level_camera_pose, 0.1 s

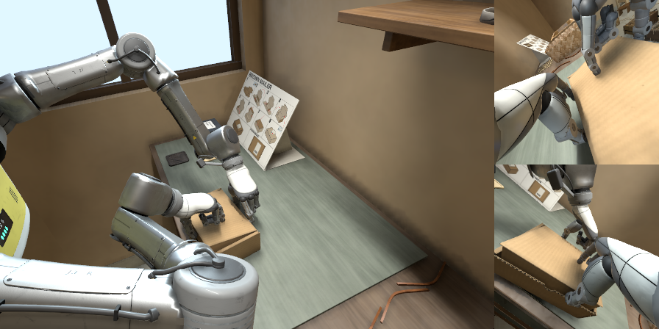R -146 583 544, 7 100 5, 85 -9 52, 45, tips 12 11 134, 16 99 135, 7 47 74, -11 45 66. L -47 629 630, 3 100 -6, -52 7 85, 46, tips 12 -8 134, 17 -94 135, 6 -47 80, -11 -43 71. Base. Camera 690, -3 58 82, 100 6 0
R463646386507600505585491552045t500500500i500500500m500500500r500500500 L488657408503600494448507585046t500500500i500500500m500500500r500500500 B500500500

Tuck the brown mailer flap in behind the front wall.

R462649385506600503585493552028t500510499i501482500m500500497r500501498 L488657408503600494448507585047i500499499
